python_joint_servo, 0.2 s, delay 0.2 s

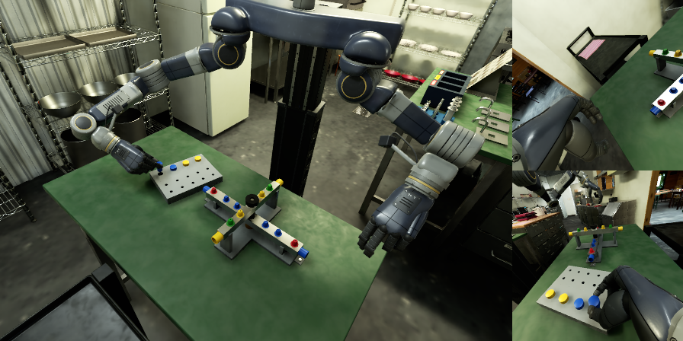R joints 64 67 -91 56 120 -102 -58, 380 -307 925, -64 26 -72, 37 93 0, 9, tips 15 29 124, 16 61 126, 6 45 63, -10 42 56, -22 42 51. L joints 87 68 -66 104 80 -80 -11, 442 376 1059, 0 -1 -100, -94 35 -1, 37, tips 15 -21 125, 23 -72 125, 6 -73 125, -10 -40 66, -21 -39 60. Torso joints 625. Base. Camera 881 301 1527, -69 -33 -64, -48 88 6
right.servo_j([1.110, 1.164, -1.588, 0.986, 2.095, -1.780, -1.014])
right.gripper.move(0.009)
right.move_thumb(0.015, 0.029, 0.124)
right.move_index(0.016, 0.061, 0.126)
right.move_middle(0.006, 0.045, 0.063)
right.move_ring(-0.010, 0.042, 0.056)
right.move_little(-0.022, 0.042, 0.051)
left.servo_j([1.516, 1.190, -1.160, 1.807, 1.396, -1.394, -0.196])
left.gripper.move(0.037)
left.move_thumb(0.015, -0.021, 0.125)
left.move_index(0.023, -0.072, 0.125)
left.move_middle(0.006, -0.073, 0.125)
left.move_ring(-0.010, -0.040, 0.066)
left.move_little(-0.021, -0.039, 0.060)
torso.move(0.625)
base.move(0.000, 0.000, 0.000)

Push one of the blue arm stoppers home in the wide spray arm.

right.servo_j([1.097, 1.210, -1.599, 1.148, 2.040, -1.749, -1.107])
right.gripper.move(0.000)
right.move_thumb(0.017, 0.045, 0.119)
right.move_index(0.018, 0.044, 0.120)
right.move_ring(-0.010, 0.043, 0.056)
left.servo_j([1.516, 1.192, -1.159, 1.807, 1.397, -1.395, -0.195])
left.move_thumb(0.015, -0.020, 0.124)
left.move_ring(-0.010, -0.040, 0.065)
